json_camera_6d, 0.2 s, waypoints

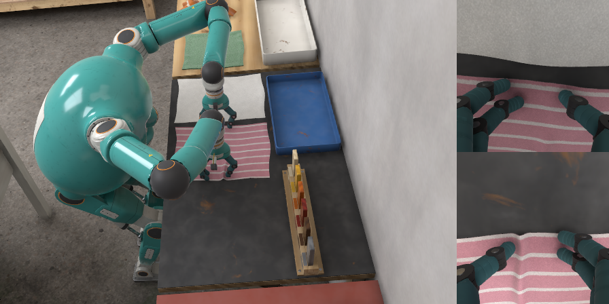R -32 71 1543, 7 67 74, -100 5 5, 51, tips 0 -30 146, 12 38 146, -12 37 147. L -36 -94 1693, 6 68 73, 100 -6 -3, 50, tips 0 40 145, 12 -35 147, -12 -18 147. Base. Camera 1201, -8 -67 -74
{"right": {"position": [-0.032, 0.071, 1.543], "rotation": [0.007, 0.737, -0.676, -0.998, 0.052, 0.046], "gripper": 0.051, "thumb": [0.000, -0.030, 0.146], "index": [0.012, 0.038, 0.146], "middle": [-0.012, 0.037, 0.147]}, "left": {"position": [-0.036, -0.094, 1.693], "rotation": [-0.024, -0.728, 0.685, 0.998, -0.061, -0.030], "gripper": 0.050, "thumb": [0.000, 0.040, 0.145], "index": [0.012, -0.035, 0.147], "middle": [-0.012, -0.018, 0.147]}, "base": [0.000, 0.000, 0.000]}

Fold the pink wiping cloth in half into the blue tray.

{"right": {"position": [-0.031, 0.072, 1.545], "rotation": [0.018, 0.737, -0.676, -0.998, 0.059, 0.038], "gripper": 0.035, "thumb": [0.000, -0.023, 0.146], "index": [0.012, 0.037, 0.147], "middle": [-0.012, 0.037, 0.147]}, "left": {"position": [-0.035, -0.093, 1.695], "rotation": [-0.010, -0.727, 0.687, 0.998, -0.045, -0.033], "gripper": 0.046, "thumb": [0.000, 0.039, 0.146], "index": [0.012, -0.034, 0.147], "middle": [-0.012, -0.013, 0.146]}, "base": [0.001, 0.001, -0.001]}
